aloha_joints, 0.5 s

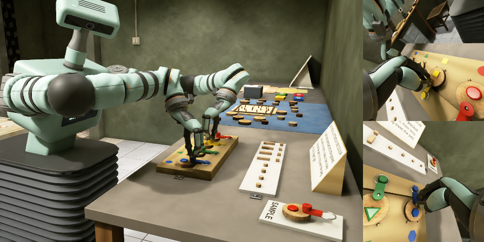R joints 107 53 -72 106 106 -128 152, 598 -124 852, 0 0 -100, 84 -54 0, 3, tips 13 31 104, 20 48 106, 5 45 104. L joints 98 40 -54 68 146 -106 -31, 600 46 853, 0 0 -100, 40 92 0, 3, tips 13 -31 104, 19 -47 105, 5 -46 104. Torso joints 92. Base. Camera 852 -848 1118, -36 91 -23, 93 37 1
[1.710, 0.705, -0.938, 1.181, 2.547, -1.844, -0.543, 0.04, 0.013, -0.031, 0.104, 0.019, -0.047, 0.105, 0.005, -0.046, 0.104, 1.860, 0.920, -1.264, 1.856, 1.852, -2.233, 2.651, 0.04, 0.013, 0.031, 0.104, 0.020, 0.048, 0.106, 0.005, 0.045, 0.104, 0.092, 0.000, 0.000, 0.000]

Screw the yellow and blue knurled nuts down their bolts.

[1.706, 0.735, -0.930, 1.239, 2.503, -1.783, -0.479, 0.09, 0.013, -0.031, 0.104, 0.020, -0.047, 0.105, 0.006, -0.051, 0.106, 1.837, 0.945, -1.213, 1.893, 1.812, -2.200, 2.549, 0.06, 0.012, 0.031, 0.104, 0.020, 0.048, 0.105, 0.005, 0.048, 0.105, 0.091, 0.000, 0.000, 0.000]
